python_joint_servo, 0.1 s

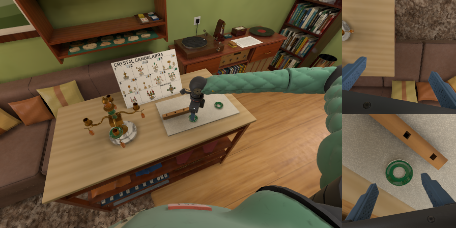R joints 78 54 -101 119 -108 77 8, 632 -267 68, 0 0 -100, 87 -50 0, 76. L joints 21 109 -9 109 114 -95 16, 538 597 556, 0 0 -100, 0 100 0, 110. Torso joints 749. Base. Head -9 50. Camera 136 -68 707, 63 -8 -77, -16 -99 -4
right.servo_j([1.358, 0.943, -1.759, 2.074, -1.887, 1.350, 0.133])
right.gripper.move(0.076)
left.servo_j([0.362, 1.909, -0.149, 1.911, 1.981, -1.661, 0.278])
left.gripper.move(0.110)
torso.move(0.749)
base.move(0.000, 0.000, 0.000)
head.move(-0.163, 0.875)

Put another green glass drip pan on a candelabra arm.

right.servo_j([1.357, 0.942, -1.759, 2.076, -1.887, 1.352, 0.136])
left.servo_j([0.374, 1.910, -0.160, 1.910, 1.981, -1.661, 0.276])
